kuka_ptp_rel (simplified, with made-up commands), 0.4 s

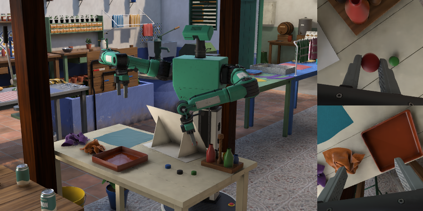R joints 118 57 -106 106 -73 94 -98, 544 -316 377, -1 0 -100, 56 83 0, 79. L joints 91 27 -106 91 91 -92 2, 583 154 155, -14 27 -95, 89 46 0, 28. Torso joints 695. Base. Camera 2605 886 887, -88 -41 -24, -42 91 -1

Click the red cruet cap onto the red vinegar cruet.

R: PTP_REL {A1 -0.29, A2 0.06, A3 -0.15, A4 0.11, A5 -0.25, A6 -0.33, A7 0.01}
L: PTP_REL {A1 2.54, A2 7.37, A3 -0.38, A4 10.67, A5 0.29, A6 -0.86, A7 3.01}
L: GRIP(0.2)
SET_torso({t1 3.4})
